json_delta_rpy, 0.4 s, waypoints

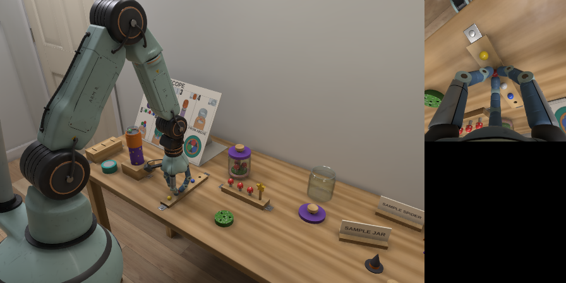R 327 -24 30, -1 0 -100, 86 52 0, 10, tips 0 -12 147, 11 6 147, -12 7 147. Base. Camera -307 -690 745, 68 54 -50, 61 -79 -2

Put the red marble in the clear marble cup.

{"arm": {"position": {"x": 2.1, "y": 11.4, "z": 75.6}, "rotation": {"roll": -0.2, "pitch": -0.2, "yaw": 0.1}, "grip": 0.00, "thumb": {"thumb_x": 0.0, "thumb_y": 5.3, "thumb_z": -2.2}, "index": {"index_x": -5.4, "index_y": -2.9, "index_z": -3.1}, "middle": {"middle_x": 6.4, "middle_y": -4.3, "middle_z": -3.2}}, "base": {"forward": -0.5, "left": 0.4, "turn_left": 0.0}}
